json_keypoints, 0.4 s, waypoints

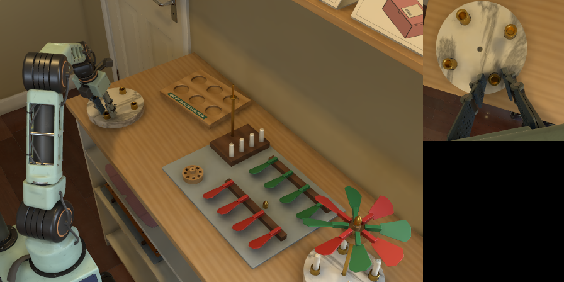R 387 428 919, 25 14 -96, 49 -87 0, 35. Base. Camera -91 -937 2019, 41 62 -67, 83 -56 -2
{"arm": {"points": [356.7, 411.3, 1033.5, 373.2, 452.3, 918.6, 400.4, 404.3, 918.5]}, "base": [0.0, 0.0, 0.000]}

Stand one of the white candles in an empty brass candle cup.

{"arm": {"points": [374.1, 378.3, 1080.5, 393.6, 416.0, 965.7, 417.1, 373.9, 966.0]}, "base": [-0.5, -0.2, 0.000]}
